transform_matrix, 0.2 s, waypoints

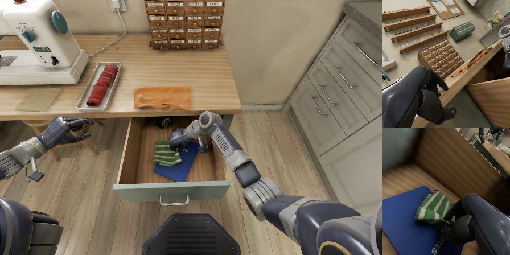R 464 66 50, 0 11 -99, -2 99 11, 0, tips 15 39 123, 17 54 124, 7 45 62, -10 43 56, -22 42 51. L 456 380 229, 57 -48 -67, -51 43 -74, 22, tips 15 -21 124, 15 -73 125, 7 -44 74, -10 -40 66, -21 -39 59. Base. Head 0 55. Camera 105 2 744, 57 0 -82, 0 -100 0
right matrix: -1.000 -0.021 -0.004 0.464 -0.022 0.993 0.115 0.066 0.002 0.115 -0.993 0.050; gripper: 0.000; thumb: 0.015 0.039 0.123; index: 0.017 0.054 0.124; middle: 0.007 0.045 0.062; ring: -0.010 0.043 0.056; little: -0.022 0.042 0.051
left matrix: -0.646 -0.512 0.566 0.456 -0.763 0.432 -0.481 0.380 0.002 -0.742 -0.670 0.229; gripper: 0.022; thumb: 0.015 -0.021 0.124; index: 0.015 -0.073 0.125; middle: 0.007 -0.044 0.074; ring: -0.010 -0.040 0.066; little: -0.021 -0.039 0.059
base: 0.000 0.000 0.000
head: 0.001 0.961

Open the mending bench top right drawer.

right matrix: -1.000 -0.021 -0.004 0.464 -0.021 0.993 0.114 0.060 0.002 0.114 -0.993 0.041; thumb: 0.017 0.054 0.117; index: 0.019 0.039 0.118; middle: 0.007 0.045 0.063; little: -0.021 0.041 0.051
left matrix: -0.647 -0.509 0.568 0.456 -0.762 0.431 -0.483 0.380 0.001 -0.745 -0.667 0.228; thumb: 0.015 -0.022 0.124; middle: 0.007 -0.044 0.073; little: -0.022 -0.039 0.058
base: 0.000 0.000 -0.001
